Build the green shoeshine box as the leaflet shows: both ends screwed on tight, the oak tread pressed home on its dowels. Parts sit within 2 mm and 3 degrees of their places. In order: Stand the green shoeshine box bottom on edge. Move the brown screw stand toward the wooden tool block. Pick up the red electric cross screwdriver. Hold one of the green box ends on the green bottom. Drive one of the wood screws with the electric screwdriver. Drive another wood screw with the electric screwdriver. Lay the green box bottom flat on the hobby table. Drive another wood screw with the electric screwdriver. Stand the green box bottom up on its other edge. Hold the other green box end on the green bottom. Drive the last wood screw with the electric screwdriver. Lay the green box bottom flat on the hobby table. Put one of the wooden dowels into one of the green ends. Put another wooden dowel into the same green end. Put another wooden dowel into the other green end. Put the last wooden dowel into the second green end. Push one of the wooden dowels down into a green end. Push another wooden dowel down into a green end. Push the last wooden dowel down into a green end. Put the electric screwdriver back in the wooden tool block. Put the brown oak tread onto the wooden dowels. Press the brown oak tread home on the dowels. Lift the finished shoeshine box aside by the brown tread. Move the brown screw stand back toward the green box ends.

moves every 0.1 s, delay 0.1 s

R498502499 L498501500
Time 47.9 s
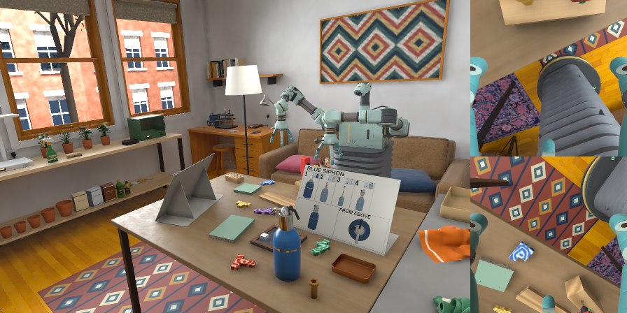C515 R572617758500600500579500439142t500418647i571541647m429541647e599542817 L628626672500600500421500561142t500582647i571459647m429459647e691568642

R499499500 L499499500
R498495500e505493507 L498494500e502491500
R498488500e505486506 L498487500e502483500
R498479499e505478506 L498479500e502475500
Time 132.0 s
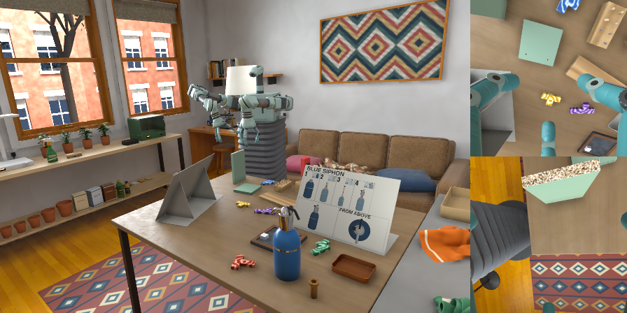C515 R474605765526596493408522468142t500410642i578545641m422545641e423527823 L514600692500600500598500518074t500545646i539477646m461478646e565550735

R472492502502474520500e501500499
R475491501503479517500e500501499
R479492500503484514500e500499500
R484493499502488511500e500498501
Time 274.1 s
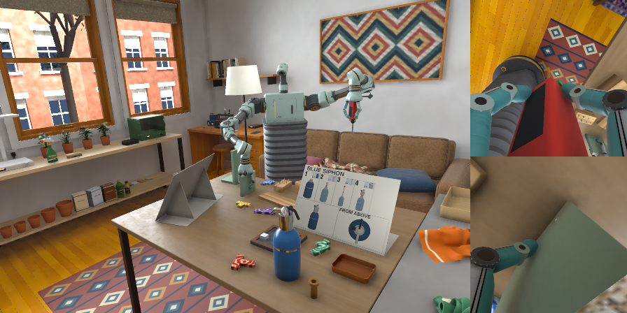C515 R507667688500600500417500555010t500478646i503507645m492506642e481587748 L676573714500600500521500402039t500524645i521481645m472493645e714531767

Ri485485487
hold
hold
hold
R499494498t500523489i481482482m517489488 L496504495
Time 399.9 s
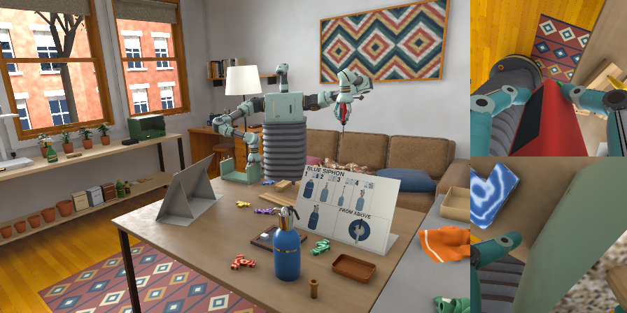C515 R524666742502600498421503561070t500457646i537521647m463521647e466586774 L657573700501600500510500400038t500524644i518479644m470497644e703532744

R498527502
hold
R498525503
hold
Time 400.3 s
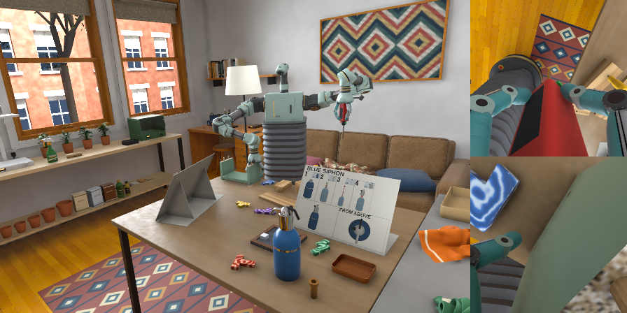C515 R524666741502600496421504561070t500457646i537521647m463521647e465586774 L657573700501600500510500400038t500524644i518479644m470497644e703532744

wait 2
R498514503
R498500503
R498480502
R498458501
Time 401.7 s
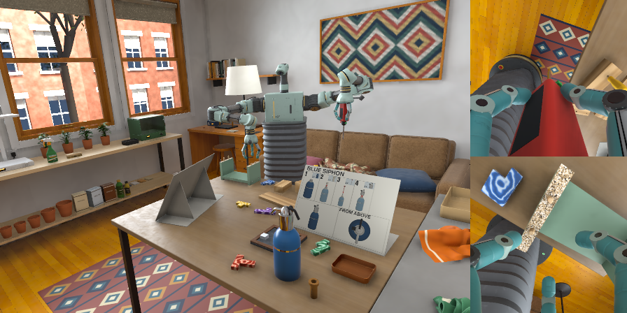C515 R515633745500600500421500561070t500457646i537521647m463522647e455564783 L657573699501600500510500400038t500524644i518479644m470497644e703532744

R435501527
R435502527
R435502526
R435502526
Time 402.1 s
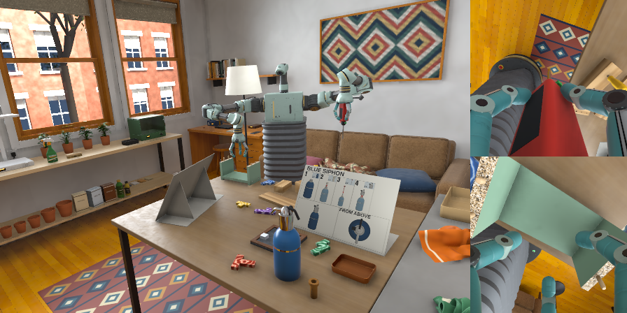C515 R494632754501600500420500561070t500457646i537521647m463522647e445562804 L657573700501600500510500400038t500524644i518479644m470497644e703532744

R436504526
R441507524
R454518518
R470530512
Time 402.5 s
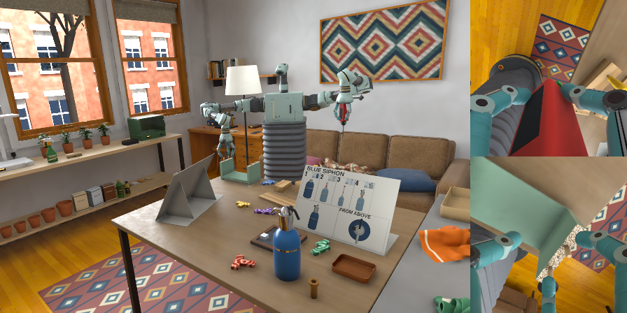C515 R473633762501600500421501561070t500457646i537521647m463522647e442561822 L657573699501600500510500400038t500524644i518479644m470497644e703532744

R485543505
R494550502
R498553500e501512497
R499552499e501512496
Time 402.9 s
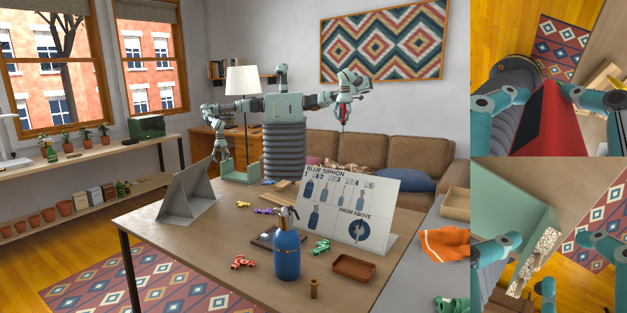C515 R468646764501600501420500561070t500457646i537521647m463522647e442565822 L657573699501600500510500400038t500524644i518479644m470497644e703532744

R500546500e501510496
R500539500
R500530500
R500522499
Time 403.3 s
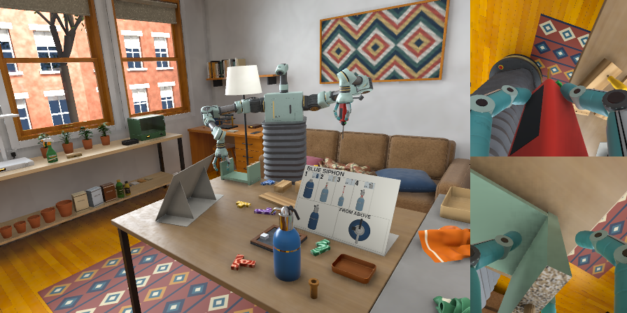C515 R468660765500600501421500561070t500457646i537521647m463522647e443569818 L657573699501600500510500400038t500524644i518479644m470497644e703532744

R499519499
R499520500
R499523500
R498525501
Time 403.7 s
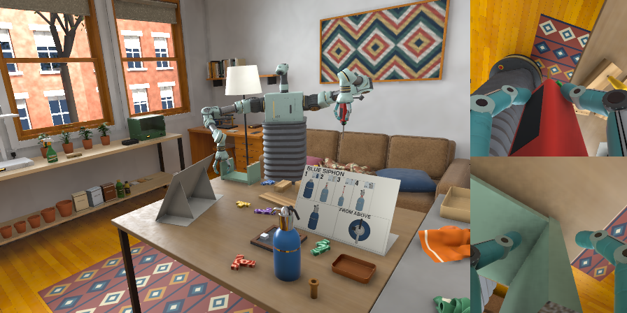C515 R468664764501600499421501561070t500457646i537521647m463522647e444571816 L658573700501600500510500400038t500524644i518479644m470497644e703532744

R498525501
R498525502
hold
R497522502
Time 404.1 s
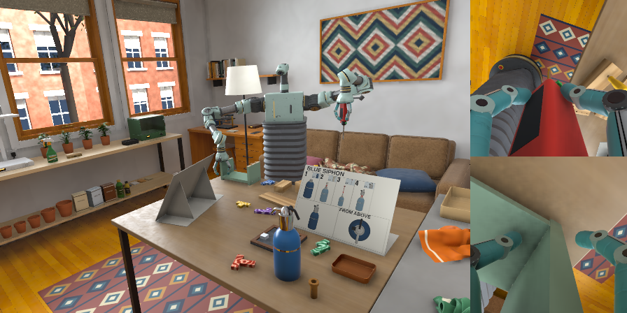C515 R469666764502600499421502561070t500457646i537521647m463522647e444572816 L658573700500600500510500400038t500524644i518479644m470497644e703532744

hold
hold
R497514503
R497505503
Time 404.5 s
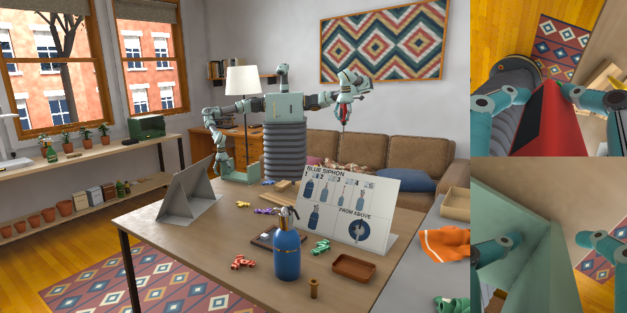C515 R469666764502600498420503561070t500457646i537521647m463522647e444572816 L658573700500600500510500400038t500524644i518479644m470497644e703532744

R497490502
R498475502
R504467507
R512468514
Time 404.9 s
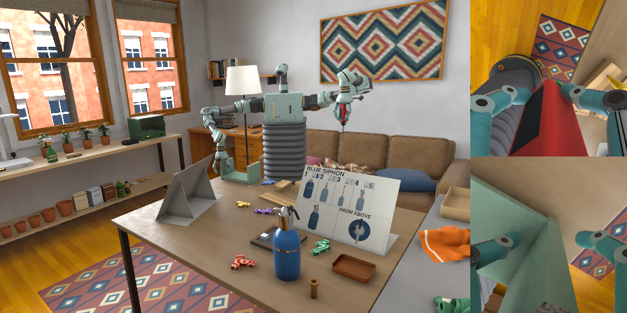C515 R468662764501600500420501561070t500457646i537521647m463522647e443570817 L657573699501600500510500400038t500524644i518479644m470497644e703532744

R520480525
R525492531 Li460530460m551517457
R523507529
R518518522
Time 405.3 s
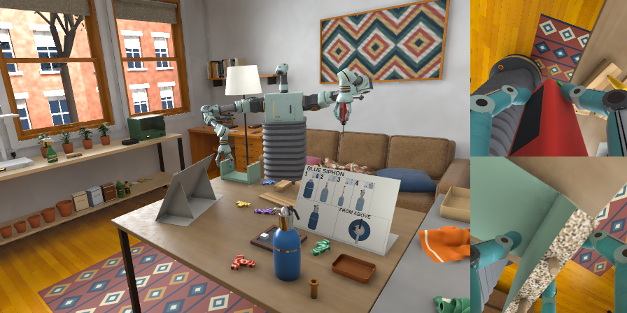C515 R474655773500600500420500561070t500457646i537521647m463522647e442567824 L657573700501600500510500401038t500524644i518479644m470497644e703532744

R510525512
R505525504
R501522501
R500519500
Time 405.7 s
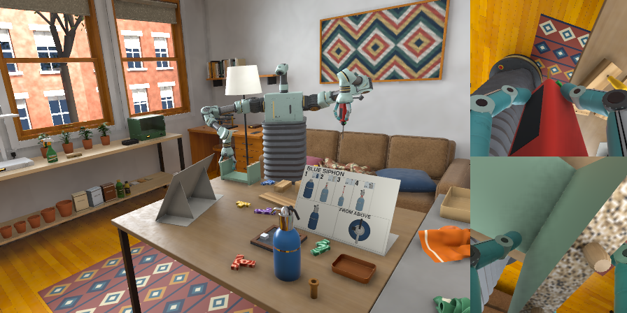C515 R478662777500600500420500561070t500457646i537521647m463522647e443570825 L657573699501600500510500400038t500524644i518479644m470497644e703532744

R499519500
R499521500
R498523501
R498525501
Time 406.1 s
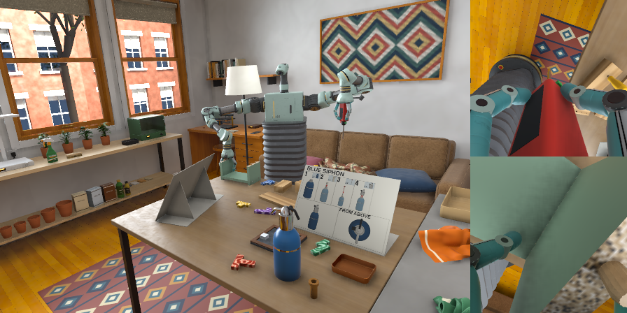C515 R478665777501600499421502561070t500457646i537521647m463522647e443571824 L658573700501600500510500400038t500524644i518479644m470497644e703532744

R498525501
R498525501
hold
hold
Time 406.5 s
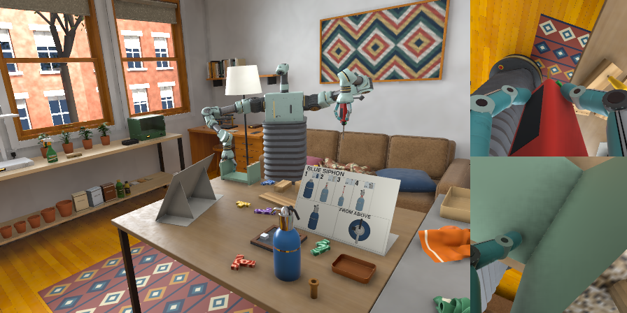C515 R478666777501600497421503561070t500457646i537521647m463522647e443572824 L658573700500600500510500400038t500524644i518479644m470497644e703532744

hold
R497513502 L485502498500496500500
R497503503e499494502 L472505500500491500500
R498486502e499489507 L453508503501484499500
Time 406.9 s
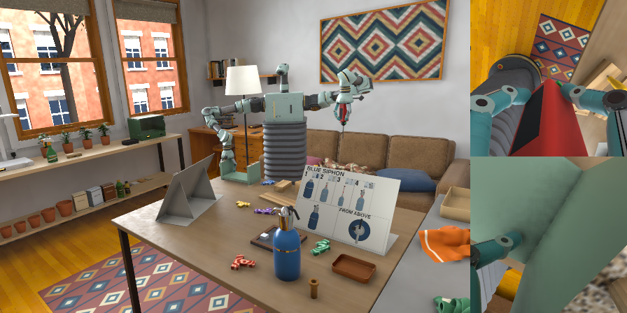C515 R478666777501600498421502561070t500457646i537521647m463522647e443571824 L655574700500600500514500401038t500524644i518479644m470497644e702532742

R498468501 L441511506501479499500
R499453500 L433512508500475500500
R499445500 L431514510500473500500
R499445501 L431514510500473501500
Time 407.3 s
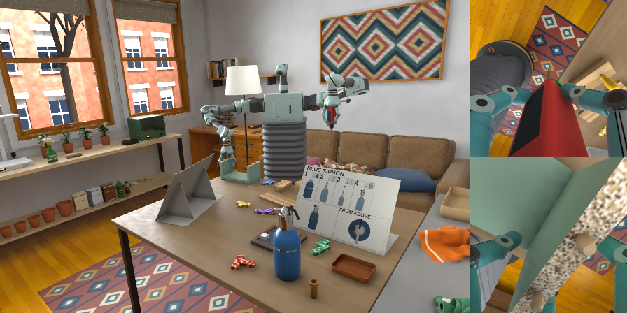C515 R478653777501600500421500561070t500457646i537521647m463522647e442566828 L634578701502600500539500408038t500524644i518479644m470497644e691533733

R497446501 L431515509500473501500
R489451505 L430516507500473501500
R481456510 L429516507501473500500
R472460516 L429516507501473500500
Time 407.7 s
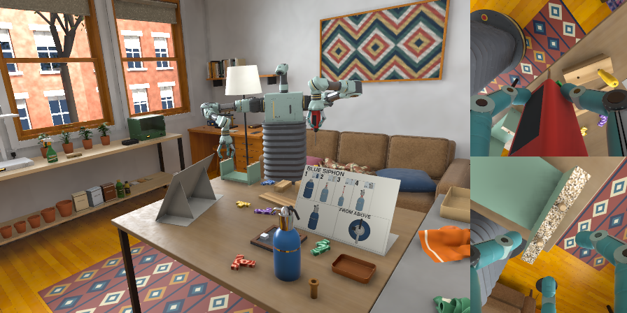C515 R475636779500600500421500561070t500457646i537521647m463522647e442562836 L611583704501600501565500424038t500524644i518479644m470497644e675536722

R468463519 L429515508501473500500
R466464521 L429515508500473500500
R465464522 L430515508500473500500
R465464521 L430515507500473500500
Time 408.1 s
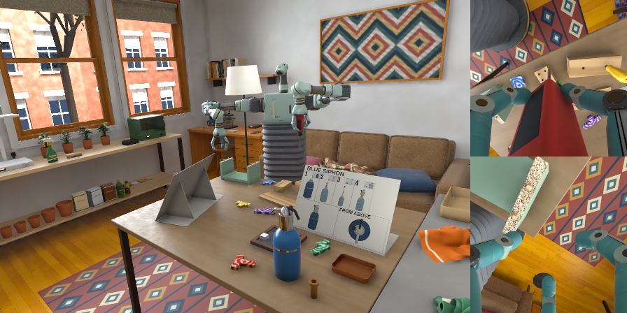C515 R464623786501600500420501561070t500457646i537521647m463522647e444560850 L587587707502600502585499447038t500524644i518479644m470497644e654540715

R465464521 L431515507500473500500
R465464521 L430515507500473500500
R465464521e513500532 L430516508500473500500
R465464521e511500529 L430515508500473500500
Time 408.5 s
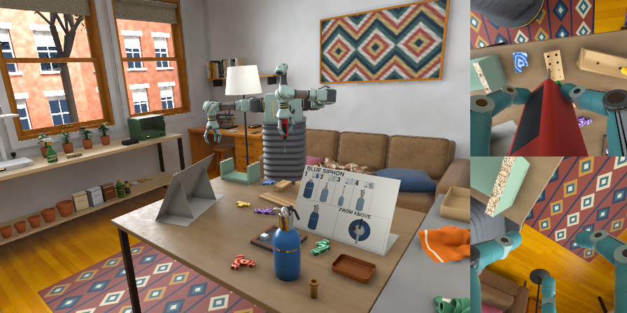C515 R452611793501600500420501561070t500457646i537521647m463522647e447559859 L564592709502600503597499476038t500524644i518479644m470497644e631544713

R467465521e510500525 L432515508500474500500
R471469518e508498521 L442512506500478500500
R478476513e507497518 L454510504500483500500
R487486507e505497514 L473507501500489501500
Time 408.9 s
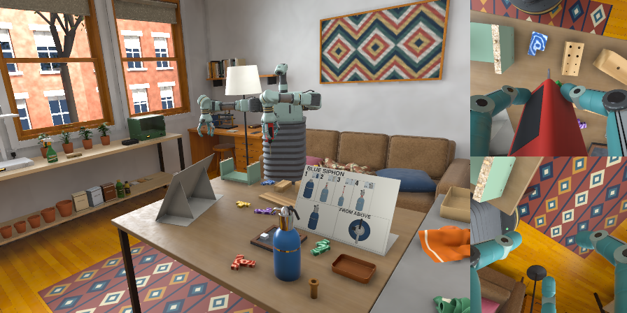C515 R441600799501600500420501561070t500457646i537521647m463522647e448559863 L544596711502600504600498502038t500524644i518479644m470497644e611548716

L487503499
hold
R501500499 L500501498
hold
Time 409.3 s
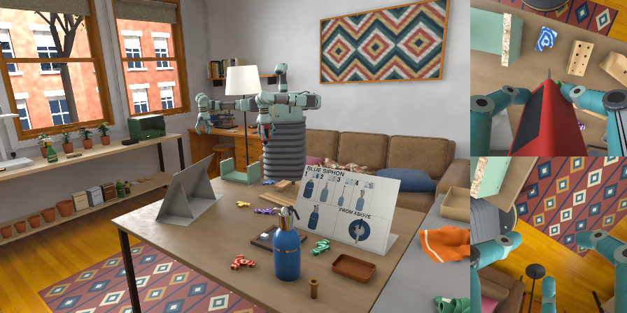C515 R440598800500600500420500561070t500457646i537521647m463522647e448558863 L540597711501600504600499507038t500524644i518479644m470497644e608549717

hold
B502503501
B507511505
B514523510
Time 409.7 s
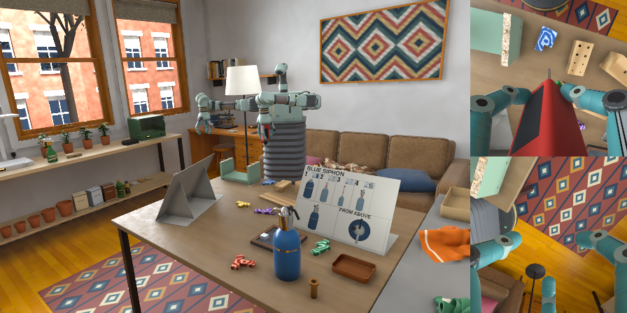C515 R440599799501600500420501560070t500457646i537521647m463522647e450558861 L541597711501600503600498507038t500524644i518479644m470497644e610549716

B522535516
B528545520
B531552523
B532554523
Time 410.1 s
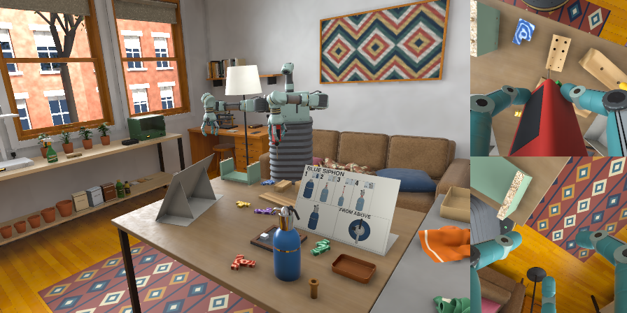C515 R458598775500600501417500556070t500457646i537521647m463522647e462558838 L564598692501600504599499513038t500524644i518479644m470497644e631549702

B532552523
B529548521
B525540517
B520530512
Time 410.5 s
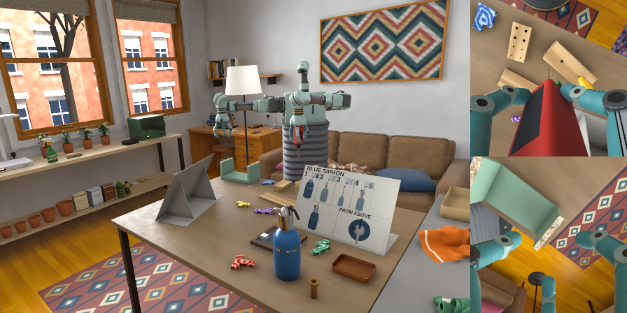C515 R479598751500600501414500551070t500457646i537521647m463522647e479558816 L590598675500600504598499519038t500524644i518479644m470497644e655548689

B513517507
hold
hold
hold
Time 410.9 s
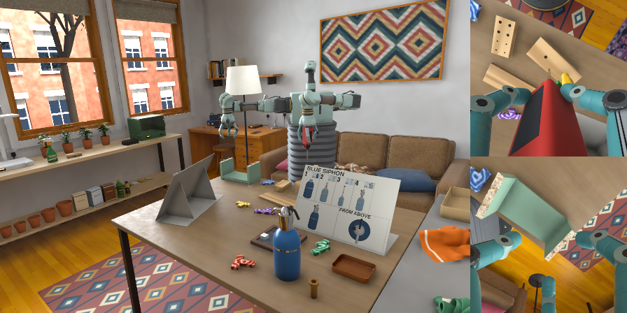C515 R483598746500600501413500549070t500457646i537521647m463522647e483558811 L594597671500600504598499520038t500524644i518479644m470497644e659548686

hold
L503501495500500500500
hold
hold
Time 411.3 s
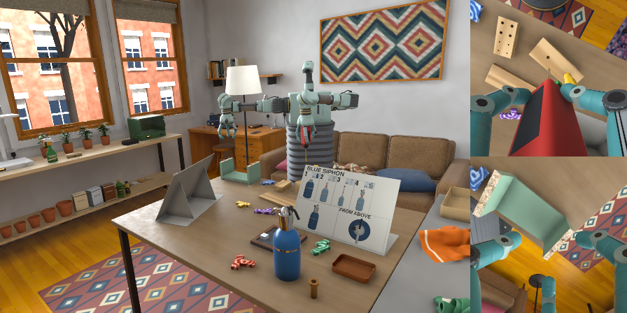C515 R483598746500600500413500549070t500457646i537521647m463522647e483558811 L594597671500600503598499520038t500524644i518479644m470497644e660548686

hold
hold
L498508499
R499501498 L499518498
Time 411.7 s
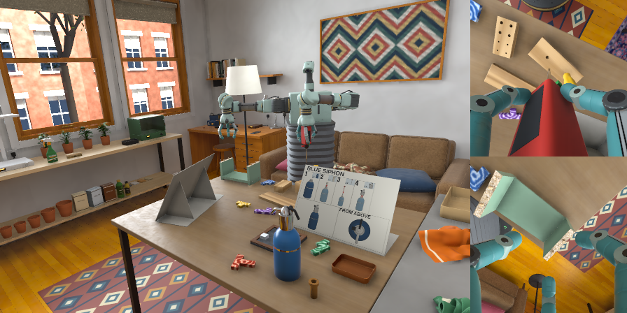C515 R482598746500600500413500549070t500457646i537521647m463522647e483558811 L594598672501600503598499520038t500524644i518479644m470497644e660548686

L499531498
L498540498
L497547499
L498548499
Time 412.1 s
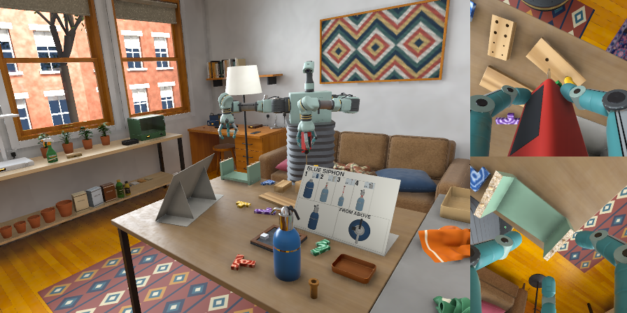C515 R483598746500600500413500549070t500457646i537521647m463522647e483558811 L594609671501600503598499520038t500524644i518479644m470497644e660557686

L498542499
L498533499
L498520499
hold
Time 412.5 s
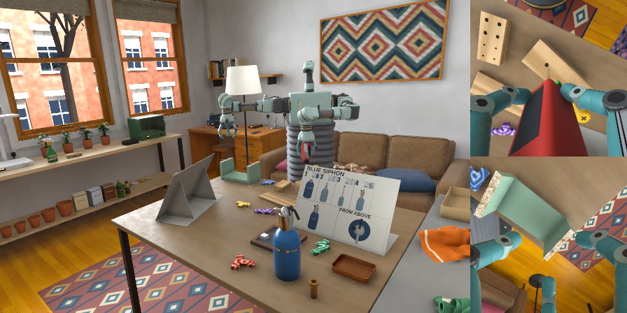C515 R483598746500600500413500549070t500457646i537521647m463522647e483558811 L594622671501600503598499520038t500524644i518479644m470497644e660565686

hold
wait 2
L497504499
L497508499
L496512499501500501500
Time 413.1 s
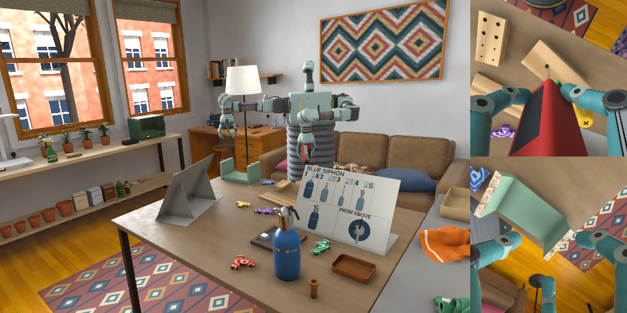C515 R483598746500600500413500549070t500457646i537521647m463522647e483558811 L594623672501600503598499520038t500524644i518479644m470497644e660566686

L496514498
L496513498
L497511498
L498509499
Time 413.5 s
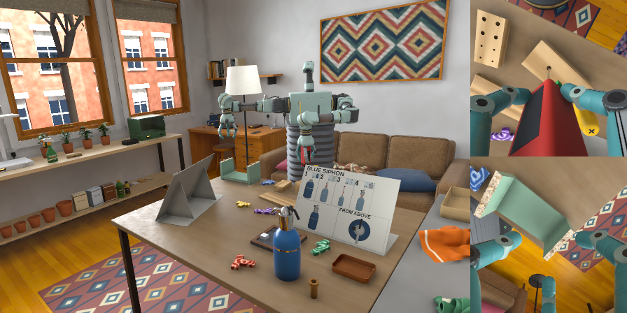C515 R483598746500600500413500549070t500457646i537521647m463522647e483558811 L593627671500600504598500520038t500524644i518479644m470497644e660569686

L499507499
hold
hold
hold
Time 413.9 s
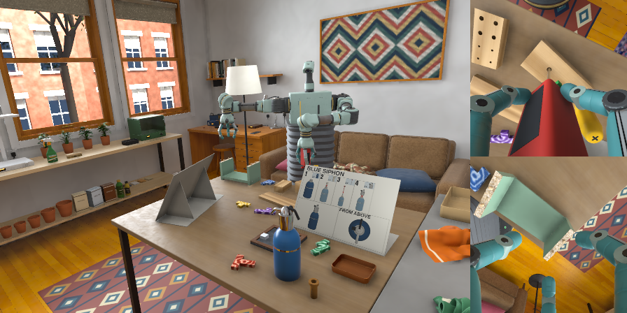C515 R483598746500600500413500549070t500457646i537521647m463522647e483558811 L593629671500600504598500520038t500524644i518479644m470497644e660570686

hold
L498507499
L498514498
L498526499
L498532499
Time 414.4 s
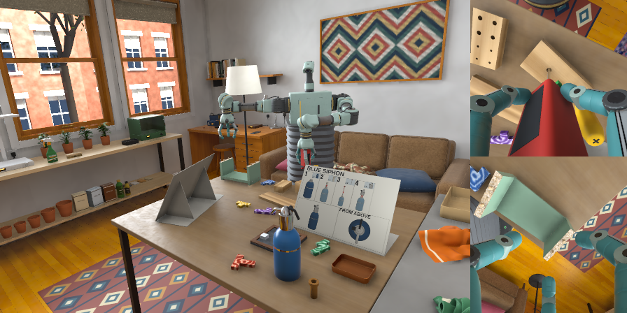C515 R483598746500600500413500549070t500457646i537521647m463522647e483558811 L593631671500600504598500520038t500524644i518479644m470497644e659572687

L498532499
L498527499
L498519499
L498514499t500471484i466525474m543515471
